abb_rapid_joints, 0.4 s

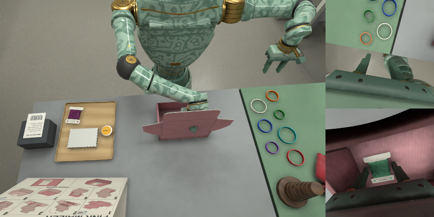R joints 105 1 -108 74 125 -88 96, 519 37 16, 0 1 -100, 1 -100 -1, 65. L joints 118 92 -84 130 145 -128 84, 358 399 183, 13 1 -99, -1 -100 -1, 51. Torso joints 259. Base. Camera 883 -135 911, -44 4 -89, 7 100 2
T_ROB_R: MoveAbsJ [104.8,0.9,-107.7,73.7,124.7,-87.8,95.9], vmax, fine, tool0;
T_ROB_R: g_MoveTo 65.5;
T_ROB_L: MoveAbsJ [117.8,91.7,-84.0,130.3,145.4,-128.0,84.5], vmax, fine, tool0;
T_ROB_L: g_MoveTo 50.7;
Set_torso [259.0];
Set_base [0.0,0.0,0.0];

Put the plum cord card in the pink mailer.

T_ROB_R: MoveAbsJ [108.9,2.1,-106.5,77.3,128.3,-90.2,98.5], vmax, fine, tool0;
T_ROB_L: MoveAbsJ [117.9,91.7,-84.0,130.3,145.5,-128.0,84.5], vmax, fine, tool0;
Set_base [0.0,0.1,0.0];
